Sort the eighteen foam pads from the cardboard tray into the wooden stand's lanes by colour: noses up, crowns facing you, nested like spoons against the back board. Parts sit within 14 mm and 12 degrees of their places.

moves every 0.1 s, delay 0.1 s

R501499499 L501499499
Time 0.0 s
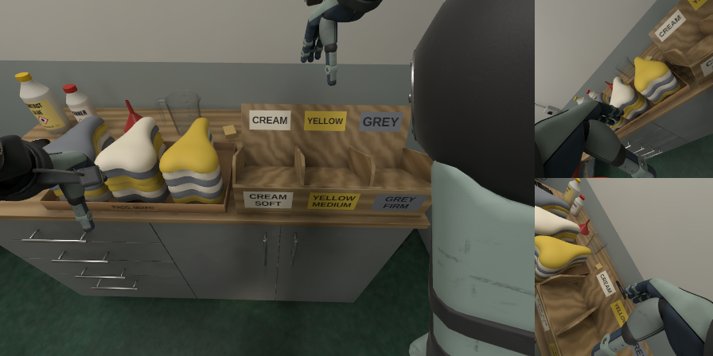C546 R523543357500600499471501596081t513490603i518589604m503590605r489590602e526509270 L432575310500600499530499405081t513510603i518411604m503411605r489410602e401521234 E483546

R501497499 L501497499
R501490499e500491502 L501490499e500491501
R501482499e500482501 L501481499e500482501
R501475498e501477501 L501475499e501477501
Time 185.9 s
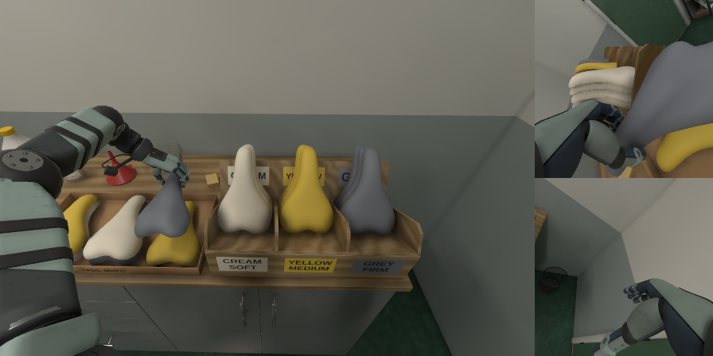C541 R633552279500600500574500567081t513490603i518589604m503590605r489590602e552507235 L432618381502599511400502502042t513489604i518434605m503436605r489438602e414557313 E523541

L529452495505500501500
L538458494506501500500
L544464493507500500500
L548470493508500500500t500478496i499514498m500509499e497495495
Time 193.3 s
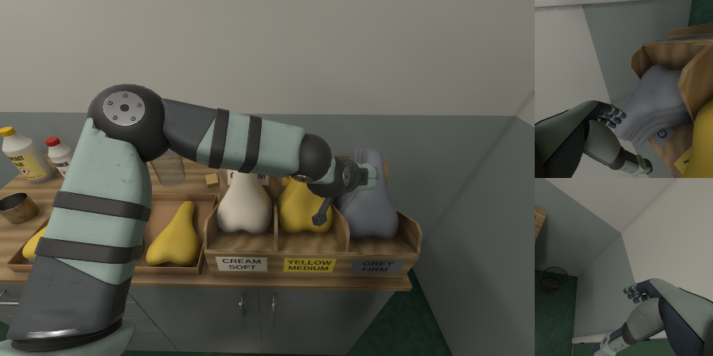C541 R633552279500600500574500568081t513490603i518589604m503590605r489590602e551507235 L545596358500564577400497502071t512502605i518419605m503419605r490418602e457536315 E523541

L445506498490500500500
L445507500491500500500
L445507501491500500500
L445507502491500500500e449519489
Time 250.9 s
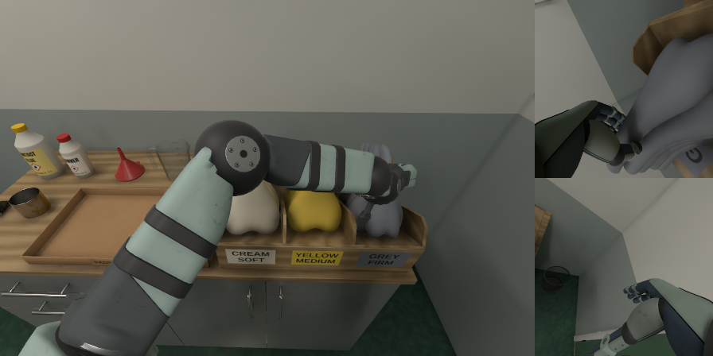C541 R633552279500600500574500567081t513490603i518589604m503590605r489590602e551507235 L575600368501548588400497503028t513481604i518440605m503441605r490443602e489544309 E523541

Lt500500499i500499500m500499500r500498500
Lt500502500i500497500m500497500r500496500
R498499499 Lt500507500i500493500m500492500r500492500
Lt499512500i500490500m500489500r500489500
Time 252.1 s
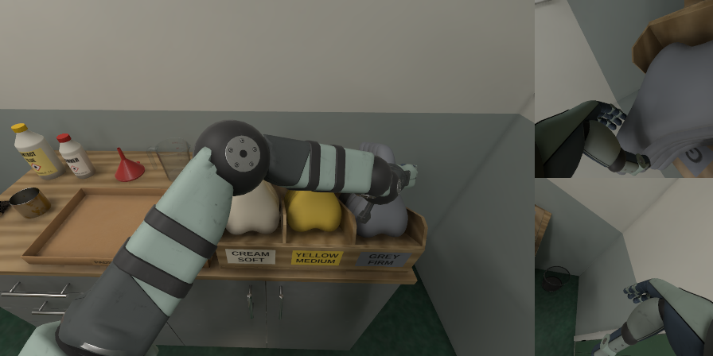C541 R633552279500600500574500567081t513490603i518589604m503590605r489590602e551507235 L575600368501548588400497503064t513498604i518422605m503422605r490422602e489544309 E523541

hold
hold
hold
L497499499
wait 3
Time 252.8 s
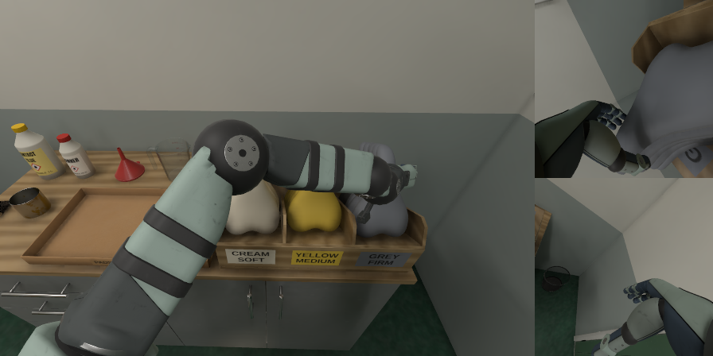C541 R633552279500600500574500567081t513490603i518589604m503590605r489590602e551507235 L575600368501548588400497503064t513499604i518422605m503422605r490422602e489544309 E523541

L498493494t499502500i500498500m500498500r500498500
L497485486t499504500i500496500m500496500r500496500
L492477476m500497500
L485473469r500498500
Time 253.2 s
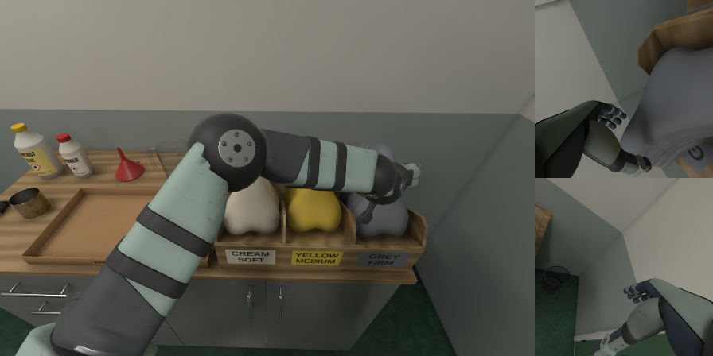C541 R633552279500600500574500567081t513490603i518589604m503590605r489590602e551507234 L574597364501548588400497503069t512501604i518420605m503420605r490419602e488541308 E523541

L471476467498500500500e473474495
L458483469495500500500e462476499
L449488475493500500500e455479501
L446491480492499500500e451483500
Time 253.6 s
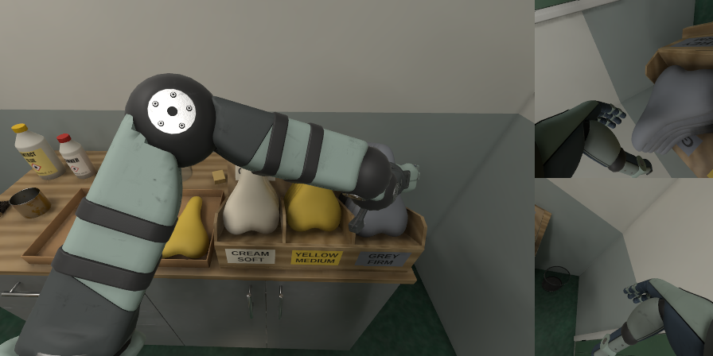C541 R633552279500600500574500567081t513490603i518589604m503590605r489590602e551507235 L561588352502551586400497503071t512503604i518419605m503419605r490418602e476530306 E523541

L445494485491499500500e448488501
L444497488491500501500e444494501
L442499492490500501500e440501501
L442502497489499500500e438508500
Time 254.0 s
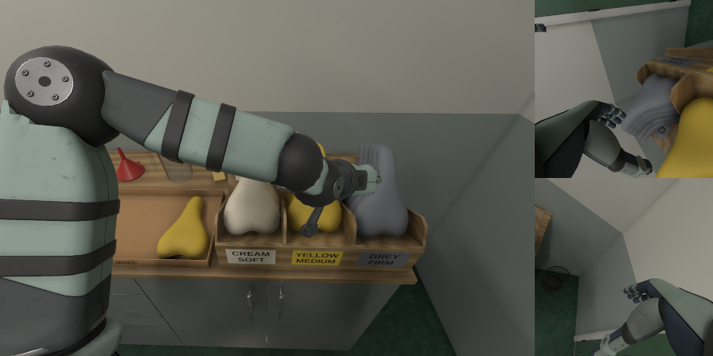C541 R633552279500600500574500567081t513490603i518589604m503590605r489590602e551507235 L538586345501562579400498503071t512503604i518419605m503419605r490418602e454524305 E523541

L442504501488499500500e438515499
L442505503488499500500e439521497
L443507506488499501500
L445510508488500501500
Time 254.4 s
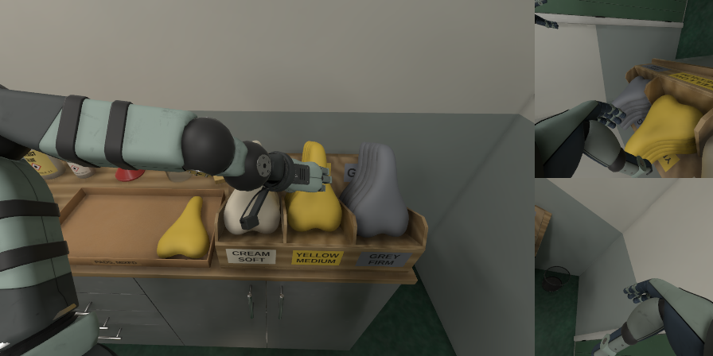C541 R633552280500600500574500568081t513490603i518589604m503590605r489590602e552507235 L514588345501574567400499503071t512503604i518419605m503419605r490418602e427530304 E523541

L446512510488500500500
L447513512489499500500
L448515514488499500500
L449516516488500501500
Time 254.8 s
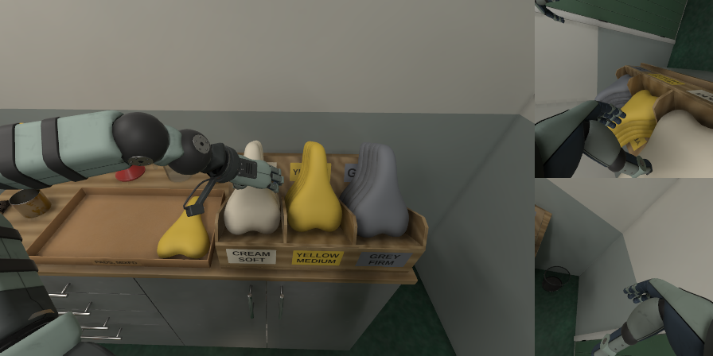C541 R633552280500600500574500567081t513490603i518589604m503590605r489590602e552507235 L491594349501585553400499503071t512503604i518419605m503419605r490418602e406544300 E523541

L451518518489500501500
L452520519489499501500
L454522520488499500500
L455524522489499500500
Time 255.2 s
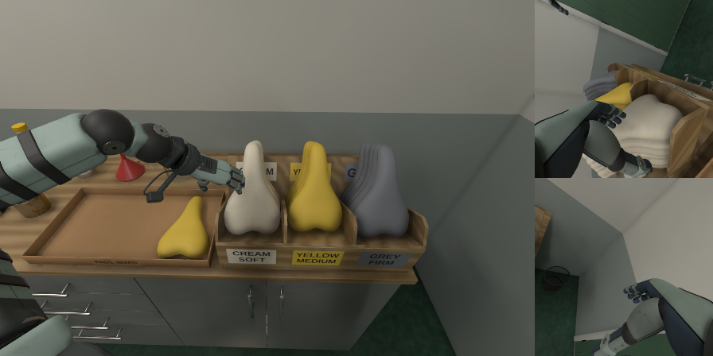C541 R633552280500600500574500567081t513490603i518589604m503590605r489590602e552507235 L470603357501593538400500503071t512503604i518419605m503419605r490418602e397555296 E523541

L457527523490499501500e504506508
L460529524490500501500e510501513
L463531526490500501500
L466533527491500501500
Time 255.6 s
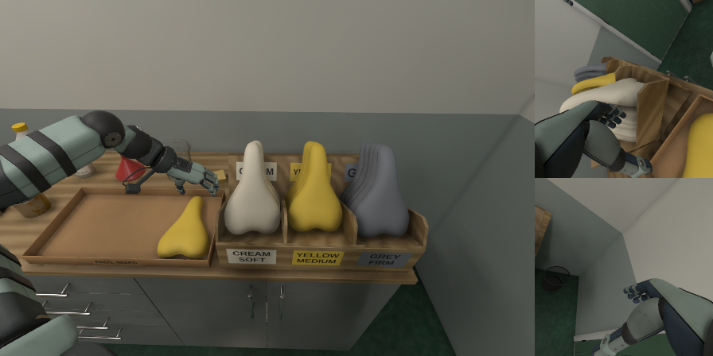C541 R633552280500600500574500567081t513490603i518589604m503590605r489590602e552507235 L452615367501598522400500502071t512503604i518419605m503419605r490418602e398558299 E523541

L471536528493499500500
L475539528494499500500
L479541528495499500500
L485540527496500500500
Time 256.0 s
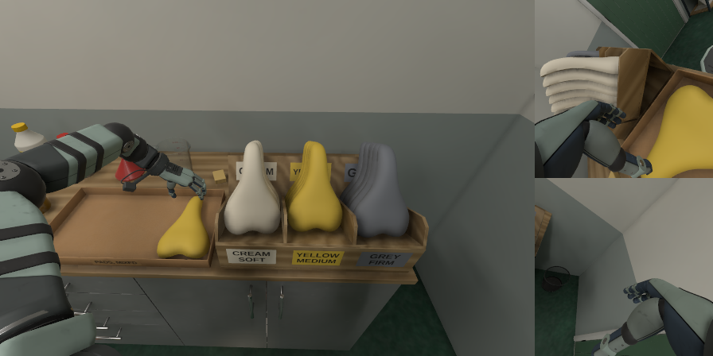C541 R633552280500600500574500567081t513490603i518589604m503590605r489590602e552507235 L439634381501600510400501502071t512503604i518419605m503419605r490418602e412562313 E523541

L492534520
L497524513
L499512505
hold
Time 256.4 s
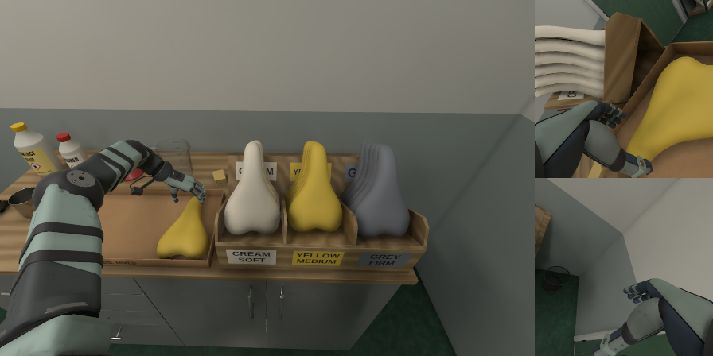C541 R633552279500600500574500567081t513490603i518589604m503590605r489590602e552507234 L436645387501600508400501502071t512503604i518419605m503419605r490418602e420572320 E523541

hold
hold
L500499499
hold
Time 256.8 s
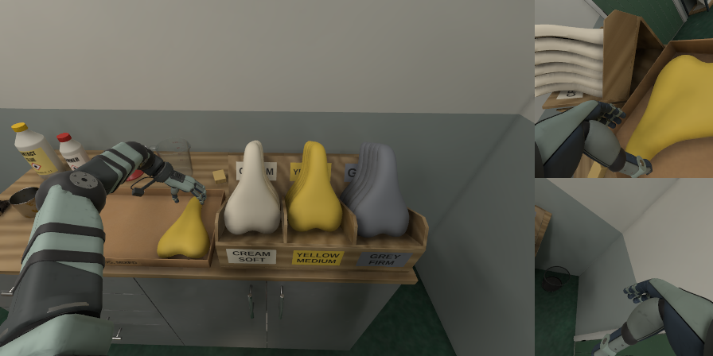C541 R633552279500600500574500567081t513490603i518589604m503590605r489590602e552507235 L436645387501600508400500502071t512503604i518419605m503419605r490418602e420573320 E523541

L501502499
L501508498
L501515497
L501520498501499499500
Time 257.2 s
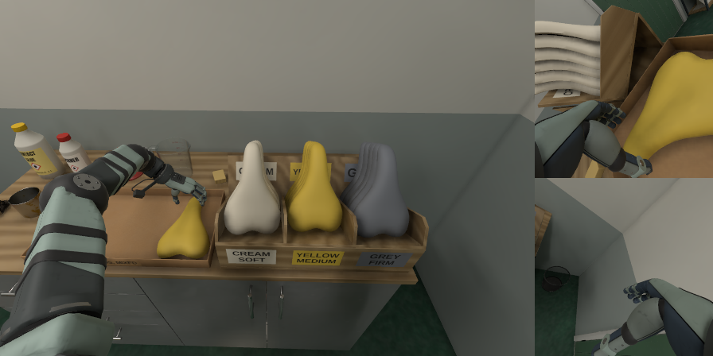C541 R633552279500600500574500567081t513490603i518589604m503590605r489590602e552507235 L436648387501600508400500502071t512503604i518419605m503419605r490418602e420574320 E523541

L501520498t500496500i500504500m500503500r500504500
L500515498501500499500t501492501i500504501m500502500
L501508498t500497500i500502500r500501500
L501502498501500500500i500501500m500501500r500501500
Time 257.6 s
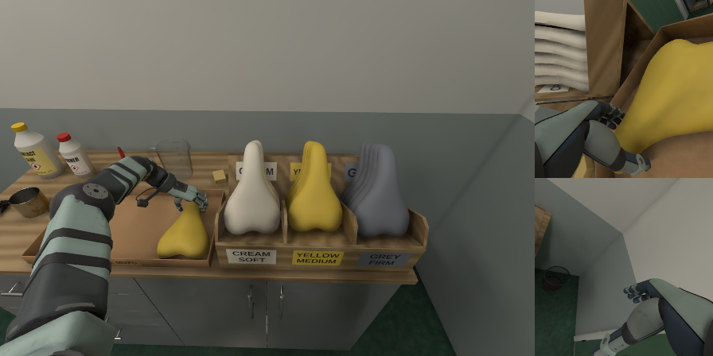C541 R633552279500600500574500567081t513490603i518589604m503590605r489590602e552507234 L436656387502600509400502501063t513497605i518422606m503421605r490422602e421580320 E523541

hold
Lt500501500
hold
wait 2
L502498498
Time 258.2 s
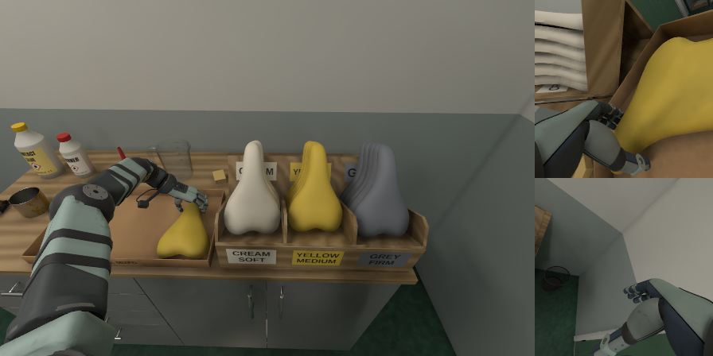C541 R633552279500600500574500567081t513490603i518589604m503590605r489590602e552507234 L436656387502600510400502501065t512499604i518422605m503422605r490422602e420580320 E523541

L503498497
hold
L501499498
hold
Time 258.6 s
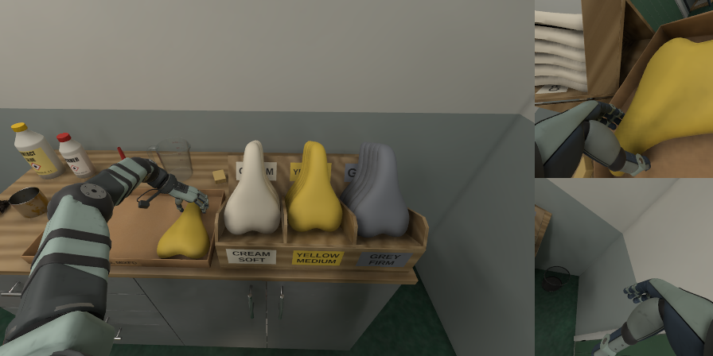C541 R633552279500600500574500567081t513490603i518589604m503590605r489590602e552507235 L437656387502600510400502501065t512499604i518422605m503422605r490422602e420579320 E523541

Lt500498500i500501500m500502500r500502500
Lt500494500i500505500m500505500r500505500
Lm500505500r500506500
Lt500494500i500505500m500505500r500505500
Lt500495500i500505500m500505500r500505500
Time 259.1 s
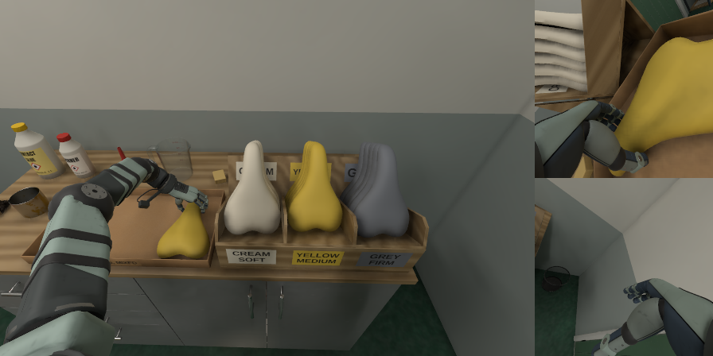C541 R633552279500600500574500567081t513490603i518589604m503590605r489590602e552507234 L437656387502600510400502501055t512494604i518427605m503426605r490427602e420580320 E523541

Lt500495500i500505500m500505500r500505500
Lt500500501i499500500m500505500r500505500
Lt500499500m501500500r500504500
Lt501491500i500504500m500501500
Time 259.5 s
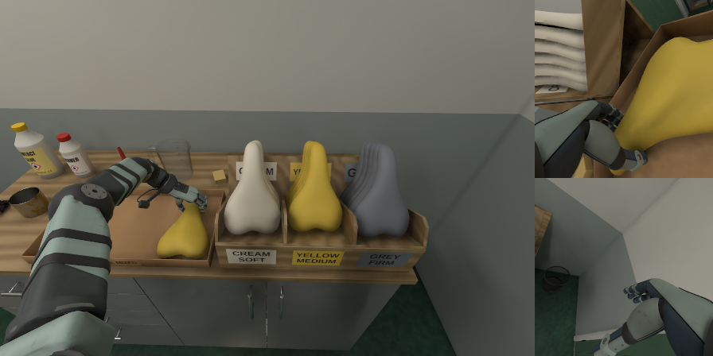C541 R633552279500600500574500567081t513490603i518589604m503590605r489590602e552507234 L437656387502600510400502501050t513492605i517429605m503430605r490433602e420580320 E523541

Lt501482498i500509500m500503500
L500498498t501476496i500513499m500506499r500503500
L501492498
L501484498t501478496i500514498m500508498r500504500
L501472498
L501462498r500504499
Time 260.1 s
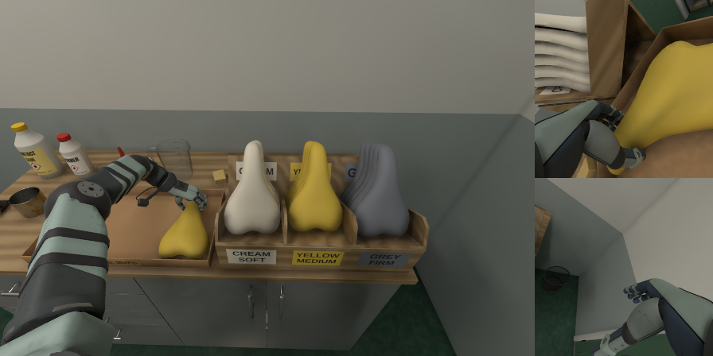C541 R633552279500600500574500567081t513490603i518589604m503590605r489590602e552507234 L437653387502600510400502501046t513489604i517430605m503431605r490433602e419577320 E523541

L501453498r500504499
L500447498e503473498
L500445497
L502445496
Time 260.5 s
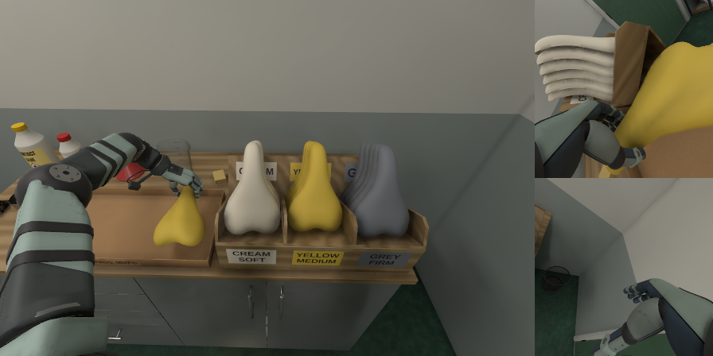C541 R633552279500600500574500567081t513490603i518589604m503590605r489590602e552507235 L437632387502599510400502501043t513488604i517433605m503434604r490435601e418563317 E523541

L506446491501500501500
L512448486503500500500
L519451482505500500500
L526455482506500500500t501479496i500514498m501508499r500504500
